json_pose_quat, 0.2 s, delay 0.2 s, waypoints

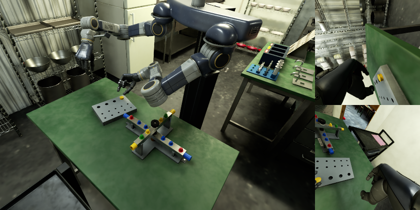R 516 -220 1057, 0 1 -100, 64 77 0, 21, tips 15 22 124, 15 72 125, 6 44 74, -10 40 66, -21 39 60. L 377 -143 926, 78 29 -56, -35 94 0, 20, tips 15 -22 124, 15 -72 125, 7 -43 74, -10 -41 65, -21 -39 60. Base. Camera 659 656 1527, -43 -63 -64, -85 52 6
{"right": {"position": [0.516, -0.220, 1.057], "rotation": [0.002, -0.342, -0.940, -0.003], "gripper": 0.021, "thumb": [0.015, 0.022, 0.124], "index": [0.015, 0.072, 0.125], "middle": [0.006, 0.044, 0.074], "ring": [-0.010, 0.040, 0.066], "little": [-0.021, 0.039, 0.060]}, "left": {"position": [0.377, -0.143, 0.926], "rotation": [0.463, -0.158, 0.868, 0.083], "gripper": 0.020, "thumb": [0.015, -0.022, 0.124], "index": [0.015, -0.072, 0.125], "middle": [0.007, -0.043, 0.074], "ring": [-0.010, -0.041, 0.065], "little": [-0.021, -0.039, 0.060]}, "base": [0.000, 0.000, 0.000]}

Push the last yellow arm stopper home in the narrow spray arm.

{"right": {"position": [0.517, -0.218, 1.057], "rotation": [-0.002, -0.340, -0.940, 0.002], "index": [0.015, 0.071, 0.125], "middle": [0.006, 0.044, 0.073], "ring": [-0.010, 0.040, 0.065]}, "left": {"position": [0.378, -0.141, 0.926], "rotation": [0.457, -0.161, 0.871, 0.085], "gripper": 0.021, "thumb": [0.014, -0.022, 0.124], "little": [-0.022, -0.039, 0.059]}}
